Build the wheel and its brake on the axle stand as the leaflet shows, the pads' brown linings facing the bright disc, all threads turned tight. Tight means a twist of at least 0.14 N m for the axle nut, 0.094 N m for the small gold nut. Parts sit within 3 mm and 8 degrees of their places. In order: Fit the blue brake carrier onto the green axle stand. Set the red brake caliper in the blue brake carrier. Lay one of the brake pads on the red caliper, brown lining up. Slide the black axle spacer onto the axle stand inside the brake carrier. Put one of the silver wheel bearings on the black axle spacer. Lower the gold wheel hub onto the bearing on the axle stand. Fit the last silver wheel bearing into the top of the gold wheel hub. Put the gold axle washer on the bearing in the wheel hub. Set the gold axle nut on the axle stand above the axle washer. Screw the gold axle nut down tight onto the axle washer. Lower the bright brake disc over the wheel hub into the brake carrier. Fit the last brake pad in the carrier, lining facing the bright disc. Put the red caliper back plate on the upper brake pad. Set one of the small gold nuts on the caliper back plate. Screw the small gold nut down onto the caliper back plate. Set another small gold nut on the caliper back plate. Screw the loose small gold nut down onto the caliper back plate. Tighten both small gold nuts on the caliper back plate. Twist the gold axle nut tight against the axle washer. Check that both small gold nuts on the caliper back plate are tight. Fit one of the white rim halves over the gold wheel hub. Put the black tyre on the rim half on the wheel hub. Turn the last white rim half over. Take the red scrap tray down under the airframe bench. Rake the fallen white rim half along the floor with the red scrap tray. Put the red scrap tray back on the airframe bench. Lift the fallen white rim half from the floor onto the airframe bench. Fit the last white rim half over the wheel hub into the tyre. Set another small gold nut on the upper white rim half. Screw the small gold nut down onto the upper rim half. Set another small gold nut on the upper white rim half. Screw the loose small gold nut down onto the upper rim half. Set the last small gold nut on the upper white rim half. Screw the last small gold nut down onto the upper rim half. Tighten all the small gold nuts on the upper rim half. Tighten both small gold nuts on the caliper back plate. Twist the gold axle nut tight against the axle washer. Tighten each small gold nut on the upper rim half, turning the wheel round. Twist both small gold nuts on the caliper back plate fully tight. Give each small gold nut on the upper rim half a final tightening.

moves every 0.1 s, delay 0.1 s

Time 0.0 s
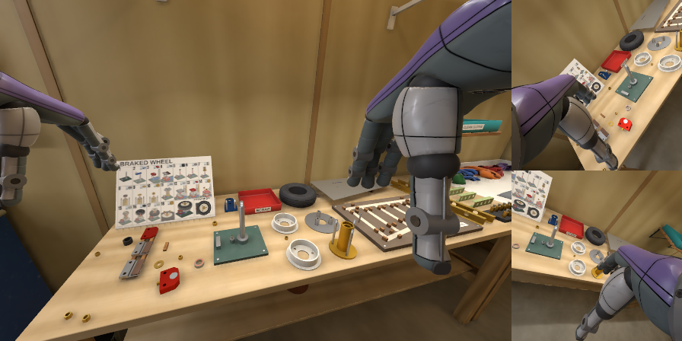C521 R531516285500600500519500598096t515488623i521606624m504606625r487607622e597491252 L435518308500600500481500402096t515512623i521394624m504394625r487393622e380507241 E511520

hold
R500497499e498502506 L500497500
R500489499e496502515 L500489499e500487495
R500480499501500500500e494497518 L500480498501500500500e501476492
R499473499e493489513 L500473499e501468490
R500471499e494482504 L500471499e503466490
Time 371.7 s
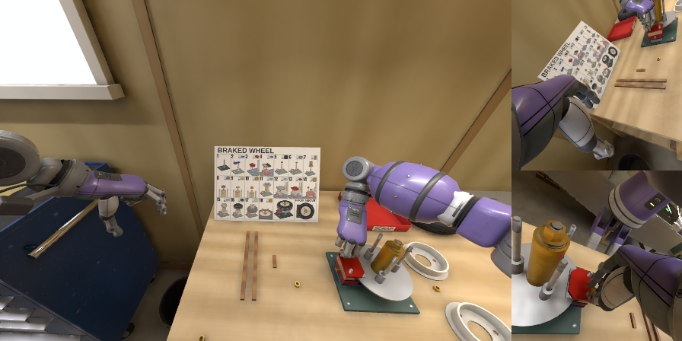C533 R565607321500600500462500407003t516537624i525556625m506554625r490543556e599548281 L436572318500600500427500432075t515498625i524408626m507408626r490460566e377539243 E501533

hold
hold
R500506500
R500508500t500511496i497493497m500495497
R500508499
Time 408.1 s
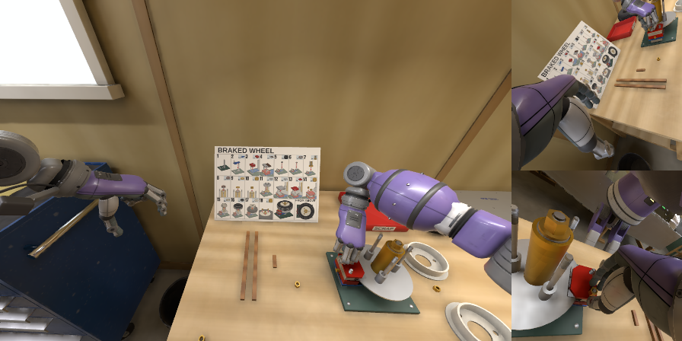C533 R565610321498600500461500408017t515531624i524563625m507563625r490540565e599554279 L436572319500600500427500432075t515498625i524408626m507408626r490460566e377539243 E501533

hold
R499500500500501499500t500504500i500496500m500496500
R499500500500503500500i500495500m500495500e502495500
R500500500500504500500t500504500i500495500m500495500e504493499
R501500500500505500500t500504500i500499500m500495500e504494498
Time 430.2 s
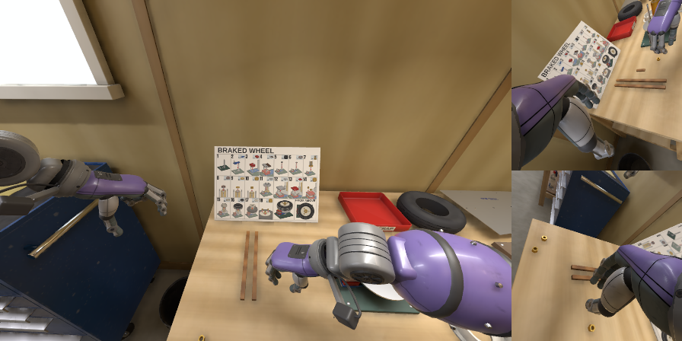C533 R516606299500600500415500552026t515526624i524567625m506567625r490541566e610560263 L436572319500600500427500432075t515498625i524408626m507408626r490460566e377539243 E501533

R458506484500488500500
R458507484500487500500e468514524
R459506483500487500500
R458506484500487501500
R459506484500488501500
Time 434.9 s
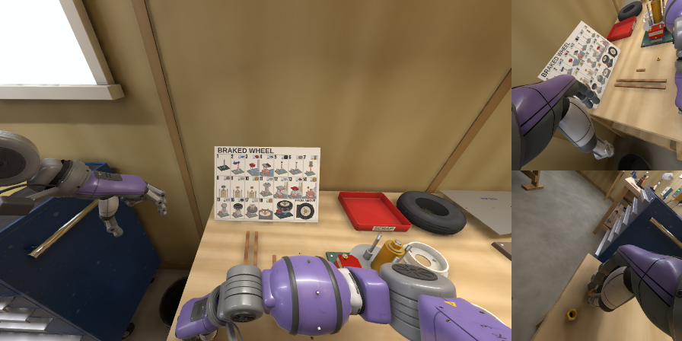C533 R470629282500600500400500501004t515535624i524555626m506552625r490541558e568579282 L436572319500600500427500432075t515498625i524408626m507408626r490460566e377539243 E501533

R519470505500490500500i498491496r499501499
R529475509500485500500
R534485511499482500500
R538490512499480500500
R538492511500480499500
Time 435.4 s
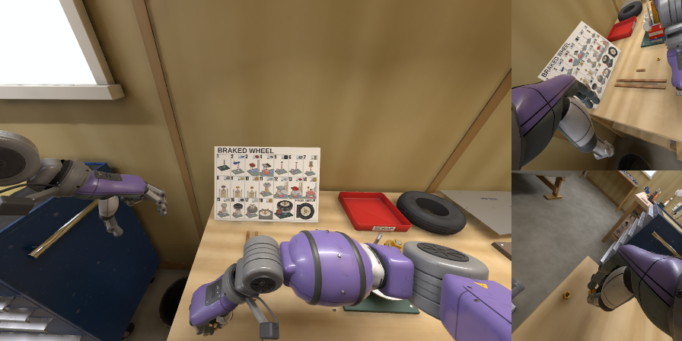C533 R481617285500600500402500483004t515535624i524556626m506552625r489543556e578569286 L436572319500600500427500432075t515498625i524408626m507408626r490460566e377539243 E501533

R538492511500480499500
R539492512499480500500
R538492512499480500500
R537492511500480500500
R538492511500480499500
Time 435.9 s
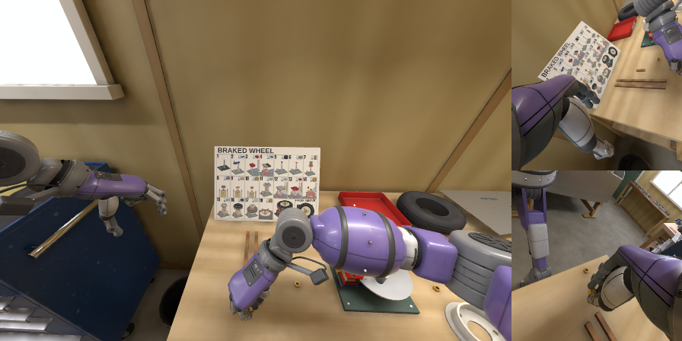C533 R500613291500600500414500449004t515535624i524556626m506552625r489543556e589561284 L436572319500600500427500432075t515498625i524408626m507408626r490460566e377539243 E501533

R537492511500480499500
R538492512500480499500e510487499
R538492511500480499500e509487499
R538492512500480499500e507488499
R537492511500480499500e506490499
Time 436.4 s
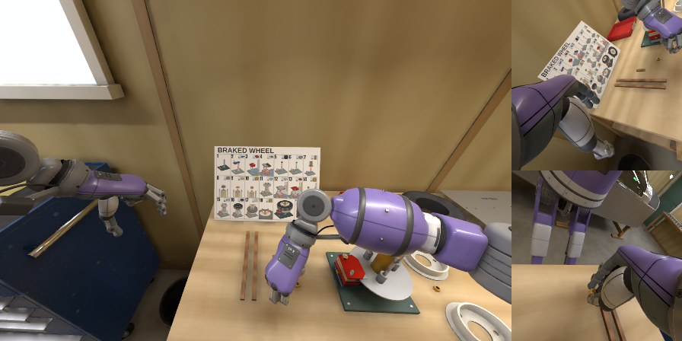C533 R520608296500600500438500422004t515535624i524556626m506552625r489543556e596554282 L436572318500600500427500432075t515498625i524408626m507408626r490460566e377538243 E501533

R538492512500480499500t500515496r500501499e506490499
R538492511500480499500e505491499
R538492512500480499500e505490499
R538493511500480499500e505491499
R537493511500480499500e505488499
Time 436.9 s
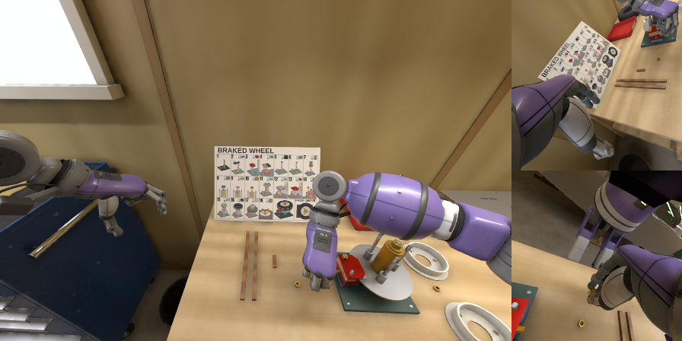C533 R540604302500600500469500405004t515535625i524556626m506552625r489543555e599549281 L436572319500600500427500432075t515498625i524408626m507408626r490460566e377538243 E501533

R538492511500480499500e505481500
R537492512500481499500e505476501
R536495511500481500500e505476500
R529505508500485500500e503484500
R520513506500490499500e500495501
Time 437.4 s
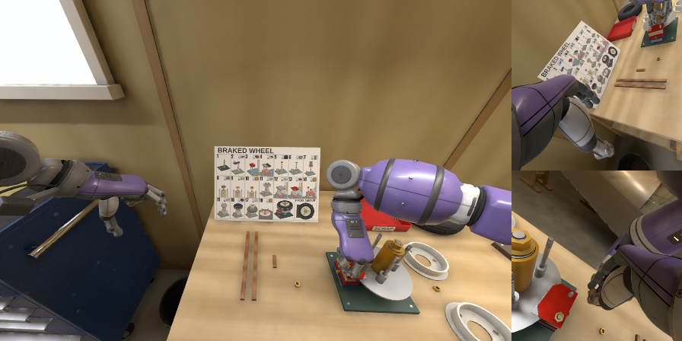C533 R559601308500600500503500400004t515535625i524556626m506552625r489543555e602540280 L436572319500600500427500432075t515498625i524408626m507408626r490460566e377539243 E501533

R510513503500494499500
hold
hold
hold
R499505499
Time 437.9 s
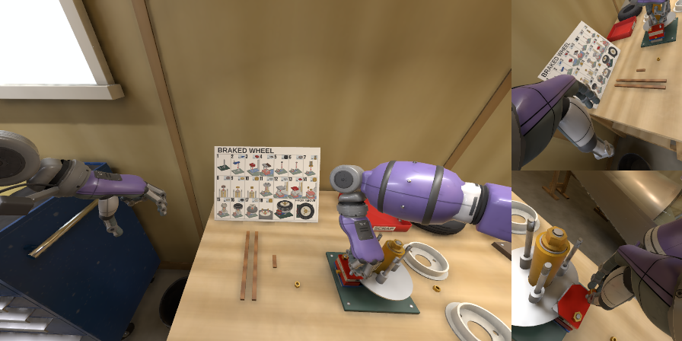C533 R565604309500600500514500401004t515535625i524556626m506552625r489543555e602539280 L436572319500600500427500432075t515498625i524408626m507408626r490460566e377539243 E501533

R499509498500501500500
R499509499
R500506500
R500504500
hold
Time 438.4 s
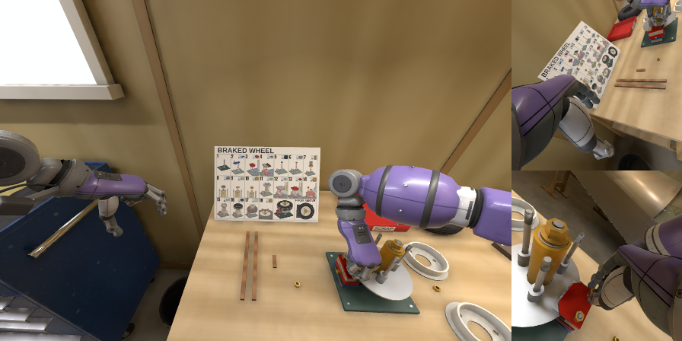C533 R564607309500600500513500401004t515535625i524556626m506552625r489543555e602540281 L436572319500600500427500432075t515498625i524408626m507408626r490460566e377539243 E501533

hold
hold
R500506500
R500508500
R500508500
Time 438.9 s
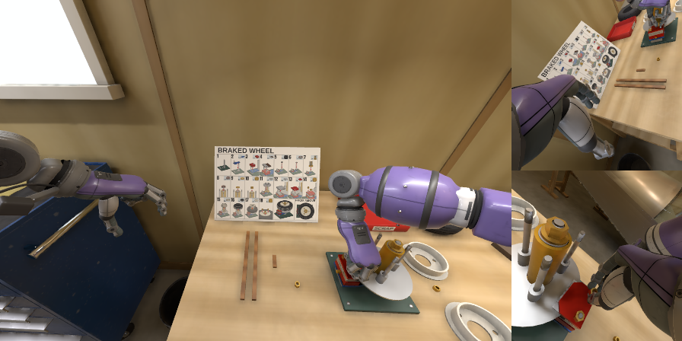C533 R564608309500600500513500401003t515535625i524555626m506552625r489543555e602541281 L436572319500600500427500432075t515498625i524408626m507408626r490460566e377539243 E501533

hold
hold
hold
R501500502500510500500
R501500503501521500500
R502500502501536500500e513500487
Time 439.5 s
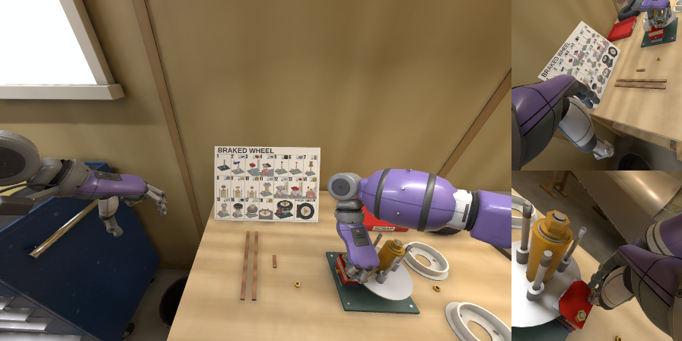C533 R564609309500600500508500400003t514536625i524556626m506553625r489543555e602542280 L436572319500600500427500432075t515498625i524408626m507408626r490460566e377539243 E501533

R502500501500549500500
R502500501500556501500
R502500500500556501500e527498467
R502500500500555500500
R502500499500556500500
